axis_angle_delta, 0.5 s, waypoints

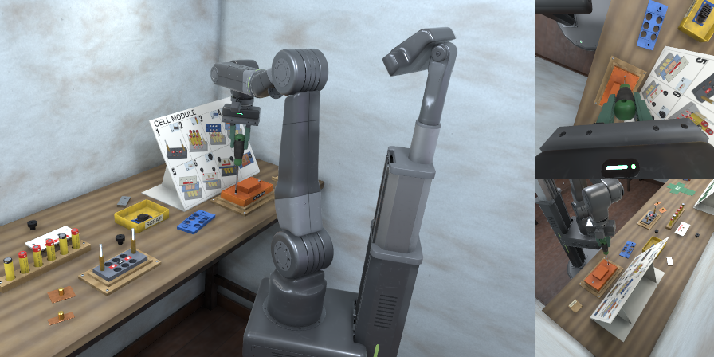R 311 -370 1034, 0 0 -100, 100 9 0, 31. Base. Camera 15 1059 1587, 12 -90 -41, -98 -17 8

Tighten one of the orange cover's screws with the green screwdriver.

position: 0.2 0.0 -0.2; rotation: 0.00 0.00 -1.00 65.5; gripper: 2.2
base: 0.0 0.0 0.0
